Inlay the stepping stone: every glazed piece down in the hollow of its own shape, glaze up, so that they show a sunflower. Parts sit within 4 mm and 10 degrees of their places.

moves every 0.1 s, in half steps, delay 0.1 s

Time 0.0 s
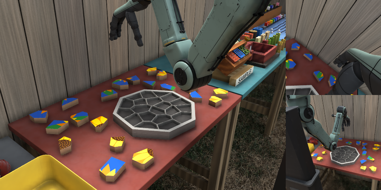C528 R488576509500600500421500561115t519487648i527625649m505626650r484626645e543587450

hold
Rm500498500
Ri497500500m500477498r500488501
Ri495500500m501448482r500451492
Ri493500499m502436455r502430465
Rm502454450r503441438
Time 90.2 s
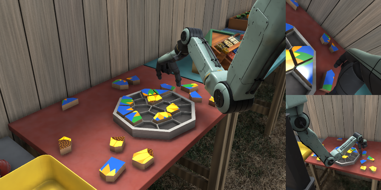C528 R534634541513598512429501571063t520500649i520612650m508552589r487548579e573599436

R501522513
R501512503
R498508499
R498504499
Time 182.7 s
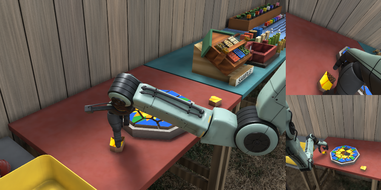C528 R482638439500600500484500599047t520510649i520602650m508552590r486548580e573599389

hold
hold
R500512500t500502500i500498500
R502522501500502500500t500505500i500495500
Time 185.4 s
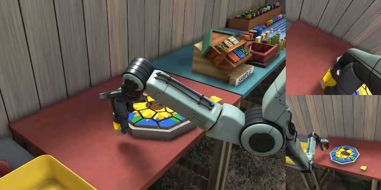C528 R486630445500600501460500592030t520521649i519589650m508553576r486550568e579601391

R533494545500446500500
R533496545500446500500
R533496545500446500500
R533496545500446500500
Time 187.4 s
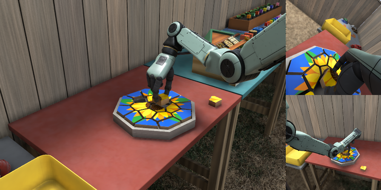C528 R523630494500600500438499422031t519521649i520589650m508554576r486552567e577576445

R508498510501488498500
hold
hold
hold
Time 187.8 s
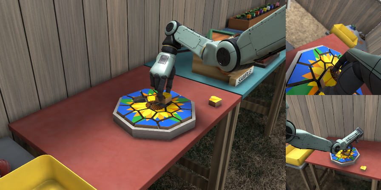C528 R526630497500600499448499414031t519521649i520589650m508554576r486552567e575571449

hold
R497506501500498500500
R496512502
R497516501
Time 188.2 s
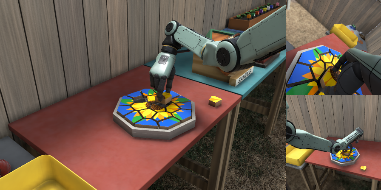C528 R525631497500600500449500414031t519521649i520589650m508554576r486552567e575571449

R500518500
R500516500
R500510500
R500504500
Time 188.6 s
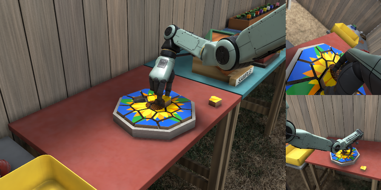C528 R525635497500600499449500414031t519521649i520589650m508554576r486552567e574570450

hold
R500500500
hold
Rt501514498i501486498
R500500500t500505499i500495499
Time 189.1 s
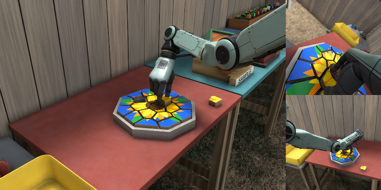C528 R525636497500600500449500414031t519521649i520589650m508554576r486552567e574570450

R500502500t500499500i500501500
hold
Rt500499500
Ri500501500
Rt500497500i500503500
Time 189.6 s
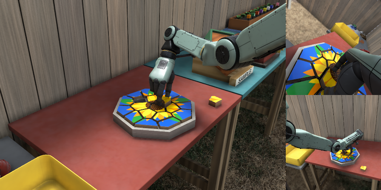C528 R525636497500600500449500414034t519519649i520590650m508554576r486552567e574569450

R501498498t500494500i500508500m500499504r500498503
R503494499500502500500t500493500i500510500m500499507r500497507
R511490502501510498500t500496500m500501508r500497508
R523486508502520501500t500499500i499502500m500500507r500498508
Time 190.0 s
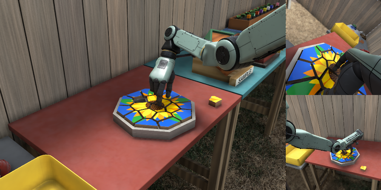C528 R525635497500600500448500414042t519514649i520597650m508553579r486550570e575570450

R540488511500534500500t500501500i499499500m500500506
R554492516500544500500i500498500m500499505r500500504
R562494518500550500500t500501500
R565494518500554500500t500501500
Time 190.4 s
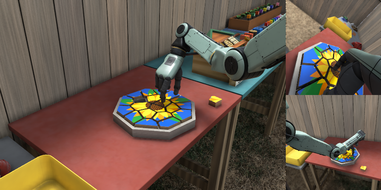C528 R534633500500600501429501429043t519513649i519599650m508553588r486548579e583578445

R562496518500554500500
R562496518500552500500
R564498519500552500500
R565500518500554500500
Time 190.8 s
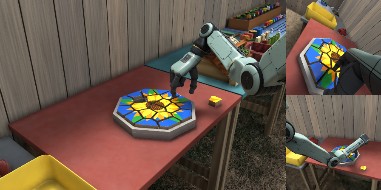C528 R548631504500600500407500464042t519514649i520598650m508552589r486548580e595587437

R565502518500554500500
R562502518500552500500
R562504518500552500500
R562508518501552498500
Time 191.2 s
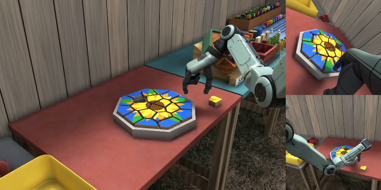C528 R562631508500600500400500504042t519514649i520598650m508552589r486548580e603593429

R562514518501552498500
R562518518501552498500
R557524515501546498500
R546526513501538498500
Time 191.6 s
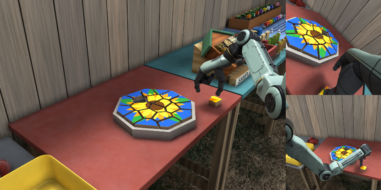C528 R576634512500600500410500544042t519514649i520598650m508552589r486548580e608598420

R528520508501526498500
R514514504500514500500
hold
hold
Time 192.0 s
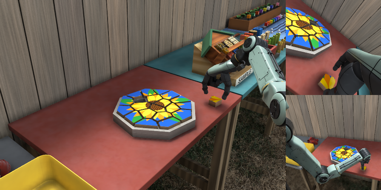C528 R583639514500600499422500562042t519514649i520598650m508552589r486548580e609600415

hold
R501510498501500498500t500503500i500497500
R502520497501502498500t500505500i500495500
R502526497i500495500
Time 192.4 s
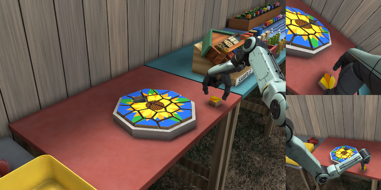C528 R583640514500600500422500562041t519515649i520597650m508552589r486548580e609600415

R501524498t500504500i500495500
R500514500t500504500i500495500
Rt500504500i500495500
Rt500504500i500495500
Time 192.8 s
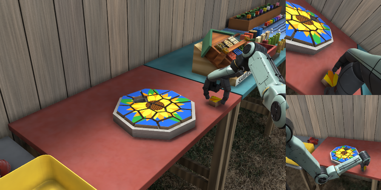C528 R584644514501600500422501563032t519520649i520591650m508552589r486548580e609600414

Rt500504500i500495500
Rt500504500i500495500
Rt500504500i500495500
Rt501500500i500499500
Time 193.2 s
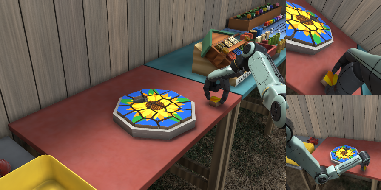C528 R584644514501600500422500563025t519525649i520585650m508552589r486548580e609600414

Rt501506499i501493499m500500499r500500499
Rt501513498i502487497m500500496r500500496
Rt501518496i502482495
Rm500500496r500500496
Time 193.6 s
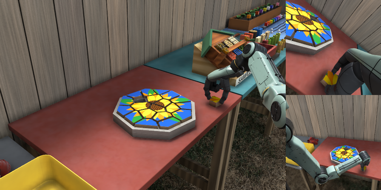C528 R584644514501600500422500563023t520526649i520583650m508552588r486549578e609600414

Rt501519496i502482496m500500496r500500497
Rm500500496r500500497
Rm500500496r500501497
R500492500
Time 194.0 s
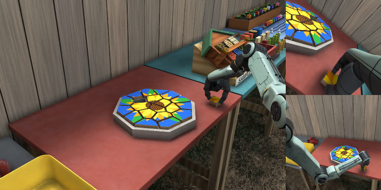C528 R584644514501600500422500563022t519526649i520583650m508553582r486549574e609600414

R498484499m500500496r500501497
R494462498500502500500
R485442498500504500500i503482495m500501497r500501497
R460438496500508500500
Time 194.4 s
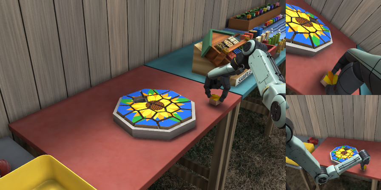C528 R583640513501600500423500563022t519526649i520583650m508553578r486550570e609600414

R432450492500514500500
R408468489500518500500m500501499r500501499
R393482486500522500500
R388490486500522500500
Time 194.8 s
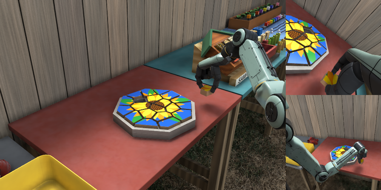C528 R569629512501600500429500571023t519526649i520582650m508554576r486551568e605600414

R388494486502522501500
R388496486502522501500
R388498486500522500500
R388500486500522500500
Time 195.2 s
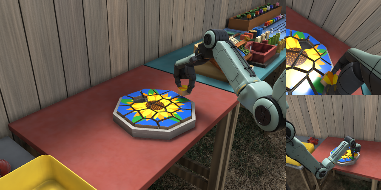C528 R544628509501600500443501582023t519526649i520582650m508554576r486551568e596600412

R388502486501522503500
R390506487501522503500
R392506488502522501500
R403506488502520501500
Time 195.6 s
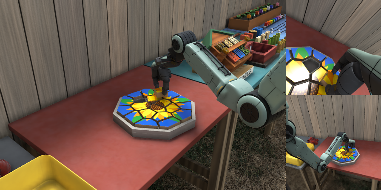C528 R520629506501600499458501591023t519526649i520582650m508554576r486551568e584597414

R419506489502516501500
R450502492500510500500
R476500497500506500500
hold
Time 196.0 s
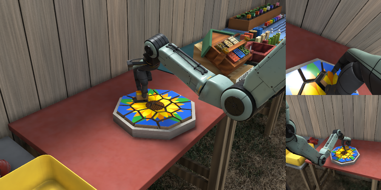C528 R502630504502600500469501595023t519526649i520582650m508554576r486551568e573592417

R498498499501500503500
hold
hold
R502506501
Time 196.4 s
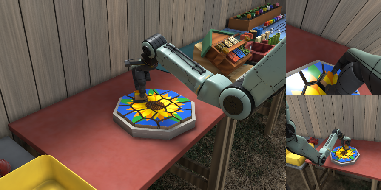C528 R501630504501600500471500596023t519526649i520582650m508554576r486551568e573592417

R501512503500502500500
R499516502
R497518501
R500518500
